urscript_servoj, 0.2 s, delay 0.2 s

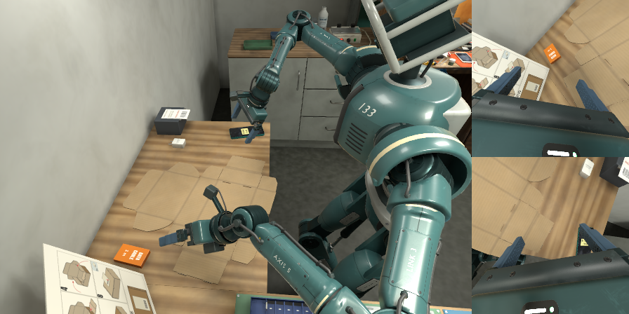R joints 114 51 -118 128 70 -73 49, 437 -208 172, 42 -10 -90, 46 -83 30, 110. L joints 49 67 -55 119 41 -52 -4, 542 267 172, 77 -17 -61, -59 -55 -59, 110. Torso joints 392. Base. Camera 357 690 798, 9 -76 -65, -100 -9 -4
servoj([1.9843, 0.8836, -2.0647, 2.2354, 1.2131, -1.2802, 0.8484]) # right
rq_move(0) # right
servoj([0.8547, 1.1670, -0.9674, 2.0687, 0.7132, -0.9035, -0.0622]) # left
rq_move(0) # left
set_torso([0.392])
set_base([0.000, 0.000, 0.0000])

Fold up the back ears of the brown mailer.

servoj([0.8791, 1.1491, -0.9987, 2.0618, 0.7504, -0.9439, -0.0241]) # left
